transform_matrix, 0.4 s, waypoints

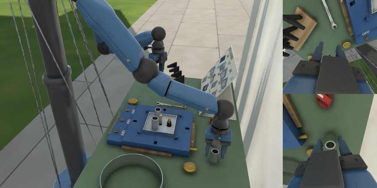R 559 -424 47, 0 0 -100, 94 -34 0, 52. L 401 80 182, 0 0 -100, -86 -51 0, 44. Base. Camera 193 -1091 768, 8 85 -52, 99 -11 -1
right matrix: 0.341 0.940 0.000 0.559 0.940 -0.341 -0.003 -0.424 -0.003 0.001 -1.000 0.047; gripper: 0.052
left matrix: 0.512 -0.859 0.000 0.401 -0.859 -0.512 -0.001 0.080 0.001 0.001 -1.000 0.182; gripper: 0.044
base: 0.000 0.000 0.000

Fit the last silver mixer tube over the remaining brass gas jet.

right gripper: 0.017
left matrix: 0.512 -0.859 0.000 0.401 -0.859 -0.512 -0.002 0.080 0.001 0.001 -1.000 0.182
